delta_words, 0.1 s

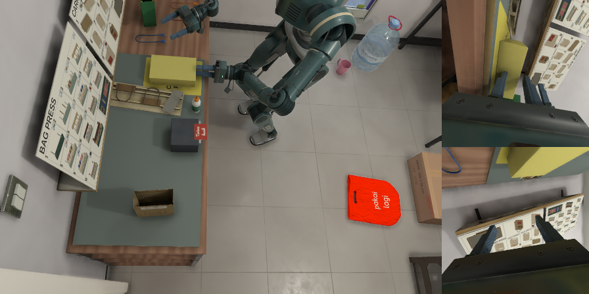R -91 1089 1007, -85 20 -48, 49 0 -87, 82. L 46 1209 894, -100 0 0, 0 -100 0, 34. Base. Camera 1259, 11 91 40, 99 -12 0

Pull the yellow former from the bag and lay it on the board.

R right 0 L right 8 up 3 near 1 tipaway 0 B500500500
